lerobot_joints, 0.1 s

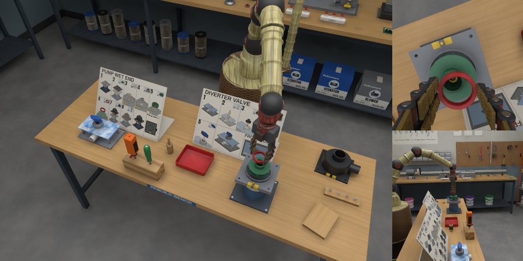R joints 3 24 22 73 0 61 37, 696 -32 260, -1 0 -100, -64 -77 1, 56. Torso joints 248. Base. Camera 1516 -243 1259, -69 -4 -72, -4 100 -2
{"j1.pos": 2.8, "j2.pos": 24.2, "j3.pos": 22.3, "j4.pos": 72.6, "j5.pos": -0.2, "j6.pos": 61.3, "j7.pos": 37.2, "grip.pos": 42, "t1.pos": 247.9, "forward.pos": 0.0, "left.pos": 0.0, "turn_left.pos": 0.0}

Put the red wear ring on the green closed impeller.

{"j1.pos": 2.3, "j2.pos": 25.7, "j3.pos": 22.7, "j4.pos": 71.8, "j5.pos": 0.1, "j6.pos": 60.0, "j7.pos": 34.5, "grip.pos": 34, "t1.pos": 247.9, "forward.pos": 0.0, "left.pos": 0.0, "turn_left.pos": 0.0}
